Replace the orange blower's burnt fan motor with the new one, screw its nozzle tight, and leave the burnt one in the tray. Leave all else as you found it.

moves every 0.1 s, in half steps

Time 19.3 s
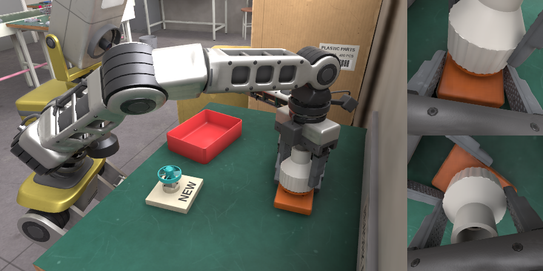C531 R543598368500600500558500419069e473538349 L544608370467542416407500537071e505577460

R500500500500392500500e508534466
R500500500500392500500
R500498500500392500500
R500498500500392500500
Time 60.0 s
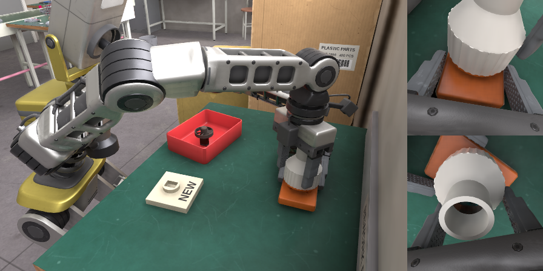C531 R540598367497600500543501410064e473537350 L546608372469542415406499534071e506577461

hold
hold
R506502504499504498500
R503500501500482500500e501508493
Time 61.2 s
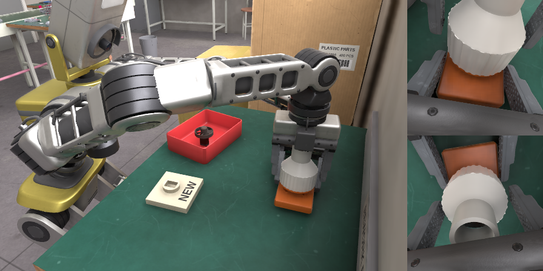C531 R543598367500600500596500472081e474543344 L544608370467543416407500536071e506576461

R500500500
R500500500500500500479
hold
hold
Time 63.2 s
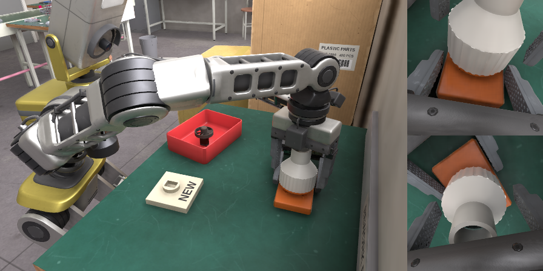C531 R543598367500600500575500434091e474542346 L544608370467542416407500536091e506576461

hold
hold
R500492500500500500503 L502498506
R502478499 L507496517
R500454500500500500506 L514486533500500500503
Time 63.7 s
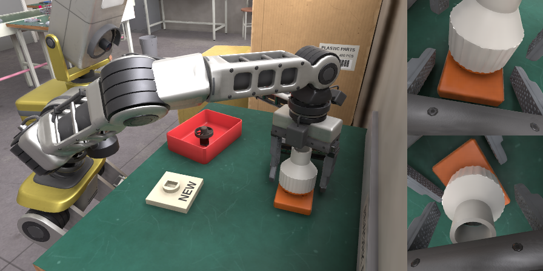C531 R543596367500600500575500434094e474541346 L544607371467542415407500536094e506576462

R500426500 L520474552
R500408500500500500508 L525460565502500499510
R501404502 L525452565
R499418503 L520456552500500500503
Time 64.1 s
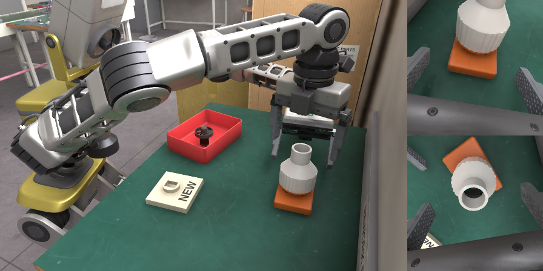C531 R543578367500600500575500434108e474538352 L549600384467543416407500536107e508572471

R498442501 L512468534
R499470498 L505482517
R502490499
L501500502
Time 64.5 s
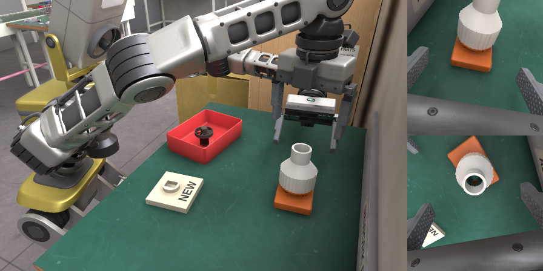C531 R543570367500600500575500434108e475537356 L551595389467542415407500536110e508570473

hold
hold
hold
hold
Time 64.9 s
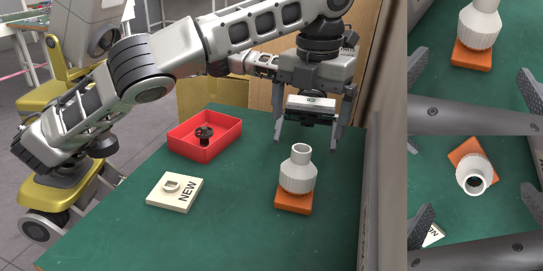C531 R543570368500600500575500434108e475537356 L551595389467542416407500536110e508570473

hold
hold
hold
hold
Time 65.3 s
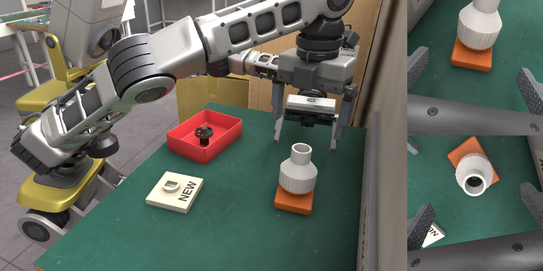C531 R543570367500600500575500434108e475537356 L551595389467542416407500536110e508570473

done
